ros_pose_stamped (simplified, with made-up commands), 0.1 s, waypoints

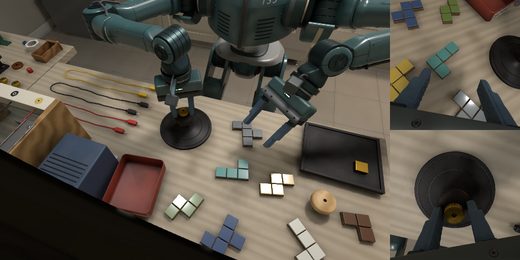R 444 -86 82, 1 1 -100, 48 -88 -1, 36. L 465 124 108, 51 -44 -74, -65 -76 0, 68. Base. Camera 794 107 555, -52 -24 -82, -35 94 -5
right_pose: {position: {x: 0.4444, y: -0.0864, z: 0.0821}, orientation: {x: -0.968, y: -0.250, z: -0.006, w: 0.004}}
right_gripper: {position: 0.0356}
left_pose: {position: {x: 0.4647, y: 0.1238, z: 0.1082}, orientation: {x: 0.875, y: -0.326, z: 0.336, w: 0.126}}
left_gripper: {position: 0.0684}
base: {forward: 0.0000, left: 0.0000, turn_left: 0.000}

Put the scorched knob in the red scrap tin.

right_pose: {position: {x: 0.4439, y: -0.0866, z: 0.0816}, orientation: {x: -0.997, y: 0.074, z: -0.004, w: 0.003}}
left_pose: {position: {x: 0.4651, y: 0.1234, z: 0.1081}, orientation: {x: 0.875, y: -0.326, z: 0.336, w: 0.127}}
base: {forward: -0.0001, left: 0.0001, turn_left: 0.000}
